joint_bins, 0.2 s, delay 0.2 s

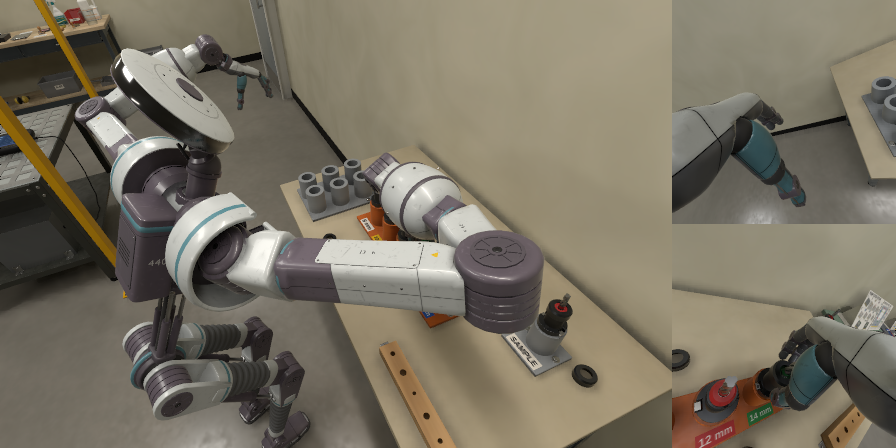R joints 145 63 -118 136 66 -104 132, 565 -325 167, -1 0 -100, 46 -89 0, 57, tips 22 20 153, 34 97 155, 9 96 155. L joints 95 96 -47 110 89 -70 16, 604 587 329, 0 0 -100, -100 0 0, 119, tips 22 14 152, 30 -130 154, 6 -130 154. Torso joints 386. Camera -47 -740 916, 44 59 -68, 74 -66 -10

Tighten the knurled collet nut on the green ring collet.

127 152 131 130 120 171 50 118 128 128 128 128 128 128 128 128 128 128 128 128 128 128 128 128 255 128 128 128 128 128 128 128 128 128 128
